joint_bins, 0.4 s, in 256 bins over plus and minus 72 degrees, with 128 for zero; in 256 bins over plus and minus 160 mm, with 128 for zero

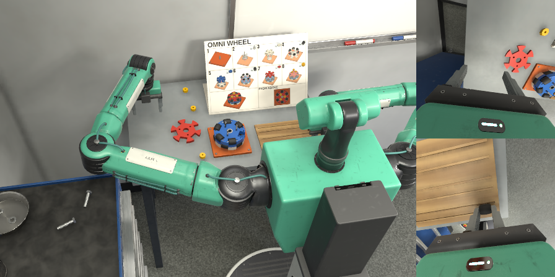R joints 86 47 -97 131 -99 84 -95, 413 -163 36, 0 0 -100, 0 -100 0, 27. L joints 105 69 -101 96 96 -93 27, 569 469 156, -1 0 -100, 0 -100 0, 85. Torso joints 568. Base. Camera -615 450 1362, 64 -11 -76, -17 -99 1

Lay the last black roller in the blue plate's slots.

129 127 129 128 130 129 127 30 128 128 128 128 128 128 128 196 128 128 128 128
